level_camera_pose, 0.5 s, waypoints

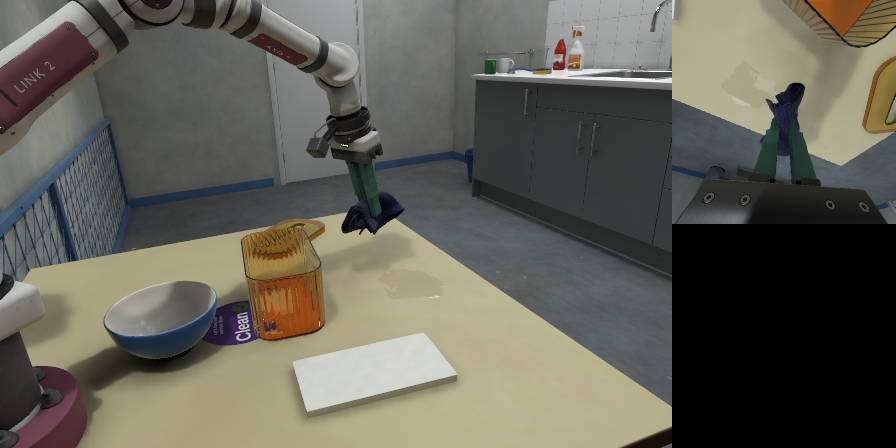R 43 259 767, 18 97 17, -69 0 73, 12. Camera 1134, -2 35 94, 100 7 0
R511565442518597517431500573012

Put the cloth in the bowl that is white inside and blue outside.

R490552428509599510427500568006
